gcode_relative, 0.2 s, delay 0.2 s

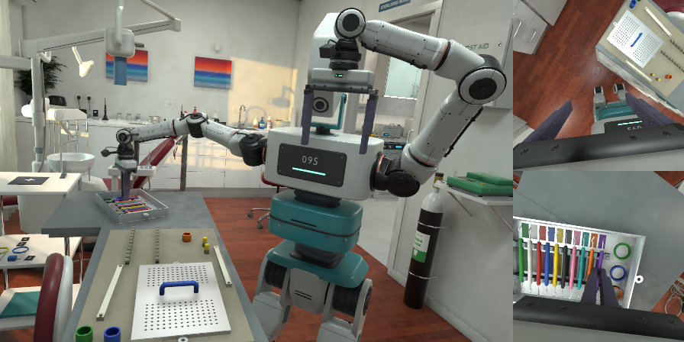R 121 -799 28, 0 0 -100, -35 -94 0, 7. L 287 103 400, 0 0 -100, 0 -100 0, 128. Base. Camera 1075 347 497, -85 -48 -21, -50 86 9

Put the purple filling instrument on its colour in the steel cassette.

T1 G91 G1 X0.1 Y0.0 Z-0.4 A0.0 B-0.2 C0.1 S22.4
